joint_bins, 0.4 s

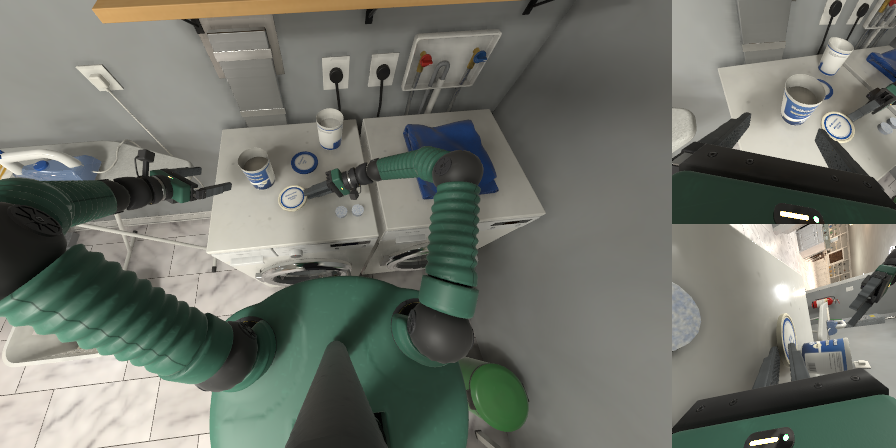R joints 21 70 31 85 50 53 -47, 538 49 25, -3 92 -39, 0 39 92, 17. L joints 44 26 7 112 66 47 59, 540 335 157, 61 -42 -67, -57 -82 0, 110. Torso joints 623. Base. Camera 93 -5 736, 40 -4 -91, -10 -99 0

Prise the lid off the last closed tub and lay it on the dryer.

135 113 127 141 126 128 130 39 128 128 128 128 128 128 128 255 128 128 128 128
